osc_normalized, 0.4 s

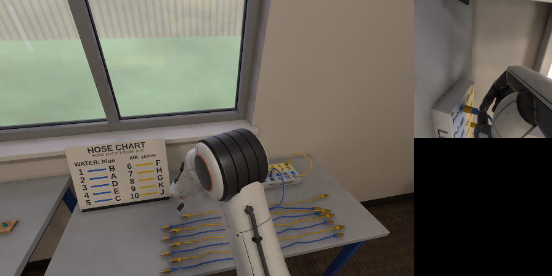R 688 -19 87, 23 -80 -56, 97 26 3, 0, tips 24 56 155, 26 75 157, 9 62 103, -14 57 92, -30 56 82. Base. Camera 29 141 774, 82 -15 -56, -18 -98 0

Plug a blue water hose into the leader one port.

[-0.002, 0.000, -0.023, 0.000, 0.000, 0.000, 1.00, 0.008, 0.037, -0.027, 0.007, -0.033, -0.027, 0.002, 0.001, -0.027, 0.001, 0.005, -0.029, 0.005, 0.008, -0.022, 0.000, 0.000, 0.000]
